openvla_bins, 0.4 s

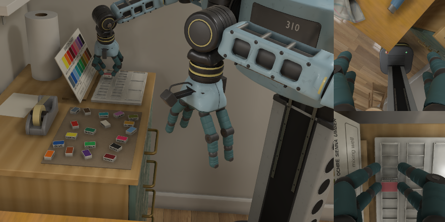R -215 -155 1457, -5 67 74, 100 7 0, 25, tips 19 -21 131, 19 20 131, -19 21 131, -19 -21 131. L 60 56 758, -5 87 49, -59 -43 68, 112, tips 19 66 131, 19 -66 131, -19 -66 131, -19 66 131. Base. Camera 1446, 6 -87 -49

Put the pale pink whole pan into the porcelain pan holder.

128 134 131 126 130 128 57 128 128 128 128 128 128 128 127 127 128 128 128 128 128 128 128 128 128 255 128 128 128 128 128 128 128 128 128 128 128 128 128 128 128
